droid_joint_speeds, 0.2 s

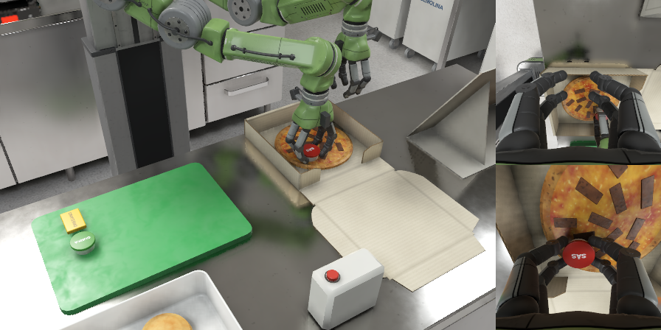R joints -43 59 -6 36 145 108 97, 525 216 30, 0 0 -100, -2 100 0, 29, tips 19 -22 146, 18 23 146, -18 25 146, -18 -24 146. L joints 27 -20 82 53 64 -153 -143, 439 381 120, 0 0 -100, 100 0 0, 34, tips 18 25 147, 18 -25 147, -18 -26 147, -18 25 147. Torso joints 776. Base. Camera 1296 -391 780, -67 38 -63, 49 87 0

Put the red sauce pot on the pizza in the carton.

[0.00, 0.00, 0.00, 0.00, 0.00, 0.00, 0.00, 0.59, -0.003, -0.048, 0.000, 0.000, 0.048, 0.000, 0.000, 0.057, 0.000, 0.000, -0.045, 0.000, 0.00, 0.00, 0.00, 0.00, 0.00, 0.00, 0.00, 0.73, 0.000, 0.000, 0.000, 0.000, 0.000, 0.000, 0.000, 0.000, 0.000, 0.000, 0.000, 0.000, 0.000, 0.000, 0.000, 0.00]
